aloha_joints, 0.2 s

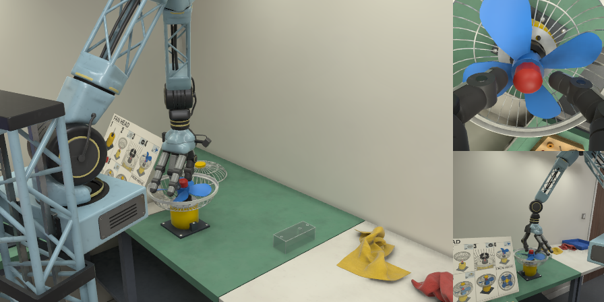R joints 16 32 30 130 -36 26 -147, 541 80 174, 0 0 -100, -99 -16 0, 45, tips 0 -35 176, 30 124 157, 0 33 178, -30 124 157. Torso joints 604. Base. Camera -569 -858 807, 77 53 -35, 56 -83 -2
[0.283, 0.558, 0.519, 2.265, -0.627, 0.458, -2.560, 0.29, 0.000, -0.035, 0.176, 0.030, 0.124, 0.157, 0.000, 0.033, 0.178, -0.030, 0.124, 0.157, 0.604, 0.000, 0.000, 0.000]

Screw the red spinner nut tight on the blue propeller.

[0.301, 0.562, 0.538, 2.265, -0.645, 0.464, -2.616, 0.30, 0.000, -0.036, 0.176, 0.030, 0.125, 0.158, 0.000, 0.033, 0.178, -0.030, 0.124, 0.157, 0.604, 0.000, 0.000, 0.000]
